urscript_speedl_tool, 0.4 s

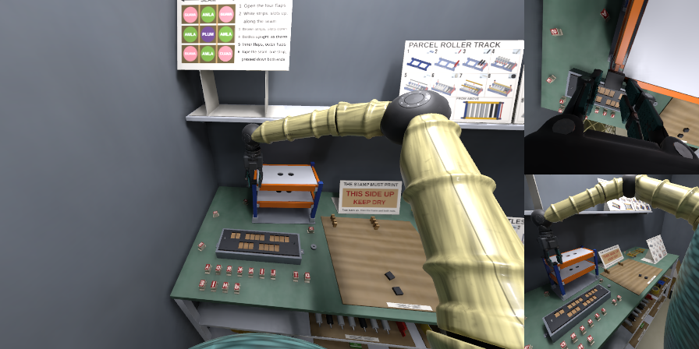R -38 505 652, 0 100 -1, 100 0 -3, 41. Base. Camera 806, 0 58 81, 100 0 0

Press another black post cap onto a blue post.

speedl(in_tool([-0.047, 0.100, -0.056, 0.02, 0.04, -0.06]), a=5)
rq_move(161)
set_base([0.000, 0.000, -0.002])
